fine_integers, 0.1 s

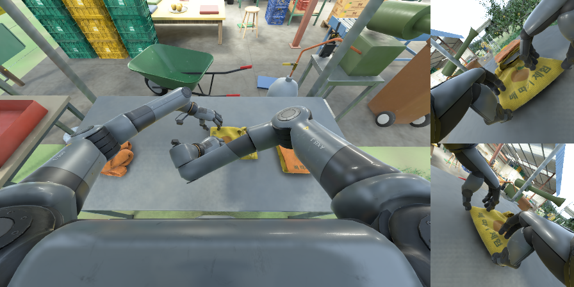R 461 8 50, 19 -21 -96, 61 -74 28, 45, tips 17 16 123, 26 77 124, 6 78 124, -15 78 121. L 591 13 49, -1 -27 -96, 5 96 -27, 45, tips 17 -16 123, 26 -77 124, 6 -78 124, -15 -77 121. Base. Head 0 58. Camera 119 0 649, 53 0 -85, 0 -100 0
46142,802,4982,27022,9756,1538,4474,1683,1619,12313,2631,7730,12449,560,7755,12449,-1535,7782,12122,59126,1298,4912,-733,-31049,4268,4488,1689,-1634,12331,2633,-7746,12434,560,-7800,12420,-1531,-7728,12064,0,0,0,-14,10134

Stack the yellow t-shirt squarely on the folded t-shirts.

46096,817,3652,27028,9771,1560,4476,1691,1604,12314,2653,7704,12446,560,7781,12443,-1559,7802,12118,59105,1337,3568,-722,-31061,4266,4504,1699,-1619,12332,2658,-7750,12432,560,-7807,12416,-1559,-7732,12061,-1,0,-2,-41,10129
